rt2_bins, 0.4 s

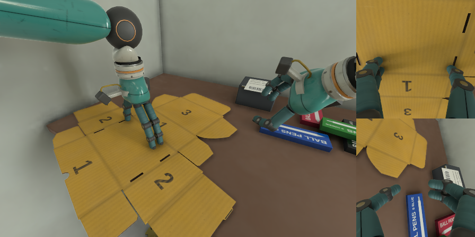R 563 -109 864, 62 41 -67, 79 -31 54, 52, tips 0 -38 138, 12 31 131, -12 31 131. L 494 196 796, 0 0 -100, 57 82 0, 126, tips 0 75 145, 12 -75 146, -12 -75 146. Base. Head 13 34. Camera 192 20 1050, 81 19 -56, 23 -97 0

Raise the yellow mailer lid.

0 140 141 126 80 141 179 160 128 129 128 128 127 128 128 127 128 128 128 128 128 128 128 0 128 128 128 128 129 129 128 128 128 128 128 128 128 128
